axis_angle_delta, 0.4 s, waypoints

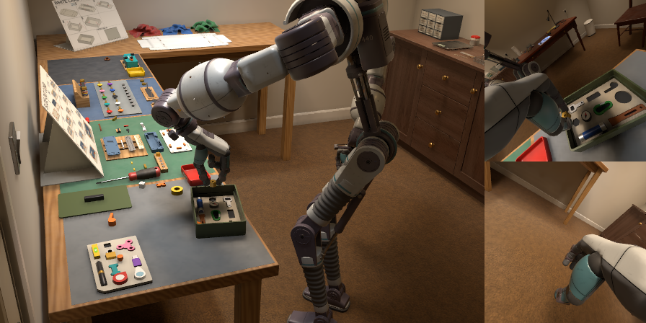R 74 -415 515, 0 -1 -100, 50 -86 1, 60, tips 21 18 153, 30 98 155, 6 98 154. L 217 602 928, 0 -1 -100, 81 58 0, 5, tips 21 -39 153, 24 -74 155, 9 -55 79. Base. Camera -431 1791 1676, 38 -81 -45, -90 -43 2

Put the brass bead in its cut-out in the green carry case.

right position: 0.0 0.0 0.0; gripper: 6.0; thumb: 0.1 0.0 0.0; index: 0.0 0.0 0.0; middle: 0.0 0.0 0.0
left position: -0.2 0.2 0.0; rotation: 0.42 0.37 -0.83 0.9; gripper: 0.0; thumb: 0.1 -0.8 -0.2; index: 0.1 0.7 -0.3; middle: 0.0 0.0 0.0
base: 0.0 0.0 0.0
